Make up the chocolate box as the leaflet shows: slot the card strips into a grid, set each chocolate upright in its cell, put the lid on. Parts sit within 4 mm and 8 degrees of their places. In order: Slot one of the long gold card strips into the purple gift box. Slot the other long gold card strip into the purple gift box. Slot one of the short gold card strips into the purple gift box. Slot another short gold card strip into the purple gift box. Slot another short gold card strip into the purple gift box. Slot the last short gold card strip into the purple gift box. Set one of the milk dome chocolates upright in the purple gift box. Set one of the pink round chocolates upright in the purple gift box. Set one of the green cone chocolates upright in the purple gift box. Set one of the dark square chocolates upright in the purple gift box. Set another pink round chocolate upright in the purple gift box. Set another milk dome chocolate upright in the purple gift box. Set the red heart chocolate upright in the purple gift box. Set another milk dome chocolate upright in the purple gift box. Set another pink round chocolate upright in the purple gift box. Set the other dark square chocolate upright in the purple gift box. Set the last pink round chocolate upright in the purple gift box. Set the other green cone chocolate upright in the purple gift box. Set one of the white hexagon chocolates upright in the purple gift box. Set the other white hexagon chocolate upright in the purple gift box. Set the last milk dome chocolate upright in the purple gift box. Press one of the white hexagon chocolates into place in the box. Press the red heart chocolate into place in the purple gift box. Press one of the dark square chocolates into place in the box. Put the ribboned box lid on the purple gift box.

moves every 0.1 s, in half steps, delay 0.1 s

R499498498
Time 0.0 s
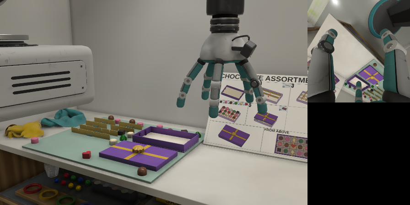C513 R535534410500600500424500565158t500410647i585472647m553573647r447573647l415472647e476397372

R498498499500502500500t500504500i496501500m498497500r502497500l504501500
R497500503500508500500t500507500i493502500m496494500r504494500l507502500
R487502514500516500500t500510500i491503500m494492500r506492500l509503500
R478502527500526500500t500510500i491503500m494492500r506492500l509503500
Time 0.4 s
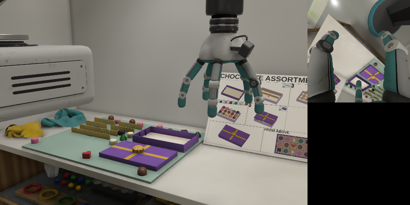C513 R534534411500600500428500570148t500418647i578474647m548566647r452566647l422474647e475397373

R462504544500534500500t500508500i491503500m494492500r506492500l510503500
R450506559500538500500t500506500i490503500m494492500r506492500l510503500
R439506575500538500500t500505500i490504500m494491500r506491500l510504500
R435506582502538499500t500506500i490504500m494491500r506491500l510504500
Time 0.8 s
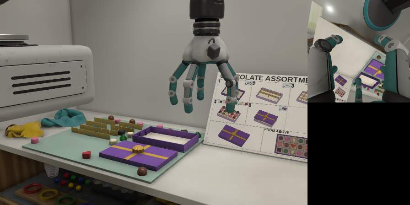C513 R524536423500600499449501586125t500427647i566478647m541556647r459556647l434478647e472398378

R434506584502538499500t500507500i490503500m494491500r506491500l510504500
R434506584502538501500t500508500i489503500m493491500r507491500l510503500
R434508584501538502500t500508500i489503500m493491500r507491500l511503500
R433508582501538502500t500508500i489504500m493491500r507491500l511503500
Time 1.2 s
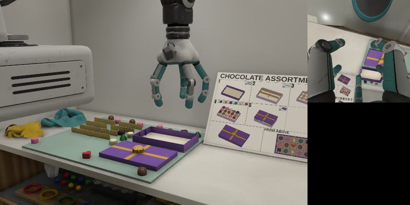C513 R511537440500600500472500596104t500436647i555482647m534547647r466547647l445482647e469399385

R434506584502536499500t500508500i489504500m493491500r507491500l511504500
R433506582502538499500t500508500i489504500m493491500r507491500l511504500
R431506583502538501500t500509500i489503500m493491500r507491500l511504500
R434506584502538501500t500510500i489503500m493490500r507490500l511503500
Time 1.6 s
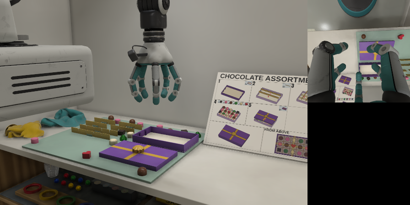C513 R494539460500600499503501600076t500447647i540487647m525535647r475535647l460487647e463404397

R436506584501538502500t500511500i489504500m493490500r507490500l511503500
R435506582500538500500t500511499i489504499m493490499r507490499l511504499
R439506575502538499500t500511499i489504499m493490499r507490499l511504499
R447506564502538501500t500511500i489504500m493491500r507491500l511504500
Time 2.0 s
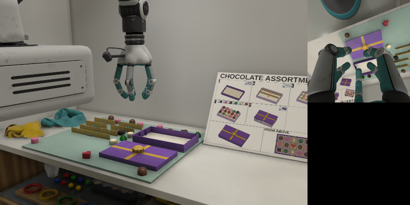C513 R482541476501600499528501596051t500459647i529491647m517524647r483524647l471491647e459408404

R461506548502534501500t500511500i495501500m497496500r503496500l505501500
R475508530502530499500t500511500i495501500m497496500r503496500l505501500
R487506514502520499500t500511500i497501500l503501500
R497506503501510502500t500502499i494502498m497495498r503495498l506502498
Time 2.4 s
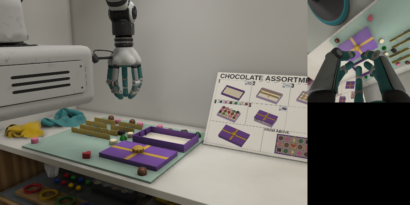C513 R474543486501600499551500586028t500475647i521493647m512517647r488517647l479493647e455413411

R499506498t500510495i482506491m490485491r510485491l517506491
R499506498t500503500i499500500m501500500r499500500l500501500
R499504498t500504499i497501498m498497498r502497498l504501498
R499504498t500509495i489504492m493490492r507490492l512504492
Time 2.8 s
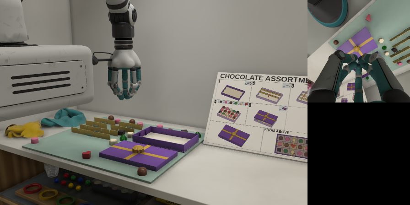C513 R474545486500600499552501585016t500481645i513495644m509512644r491512644l486496644e456414412

R501502496t500499502i506499503m503505503r497505503l495498503
R501500496t500501500i500501500m499500500r501500500l500501500
Rm499499500r501499500
Rt500497502i506498503m504505503r496505503l494498503
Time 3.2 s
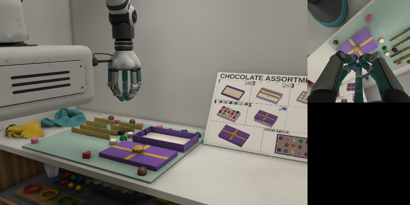C513 R474545486500600500552501585011t500484644i512496643m507510643r493510643l489496643e456415412

hold
hold
Rl497499501
hold
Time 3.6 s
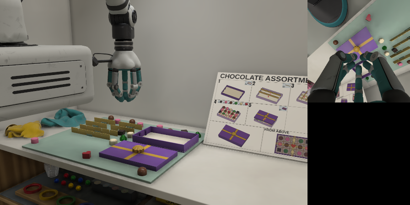C513 R474545486500600500552501585024t500480647i518494647m512516647r488516647l481494647e456415412

hold
R500496494
hold
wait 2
B500501500
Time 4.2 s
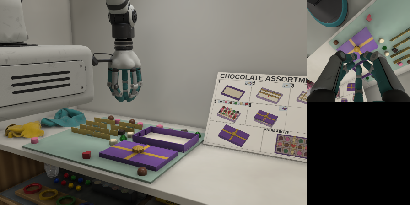C513 R474545486500600500552501585024t500480647i519494647m512516647r488516647l481494647e456414412

B502506500
B506516500
B510528500
B514539500
